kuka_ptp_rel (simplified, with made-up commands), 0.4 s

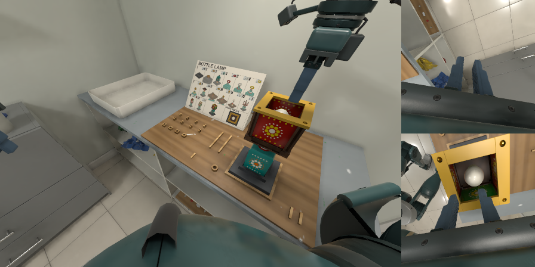R joints 131 65 -95 111 -60 112 10, 348 -295 366, 1 1 -100, 66 -75 -1, 35. L joints 115 73 -90 109 -75 109 -133, 380 360 293, 0 0 -100, -15 99 0, 16. Torso joints 355. Base. Head -12 43. Camera 110 -17 508, 72 -15 -68, -21 -98 0

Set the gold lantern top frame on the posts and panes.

R: PTP_REL {A1 3.03, A2 2.13, A3 -7.09, A4 -13.00, A5 -7.23, A6 2.55, A7 -17.21}
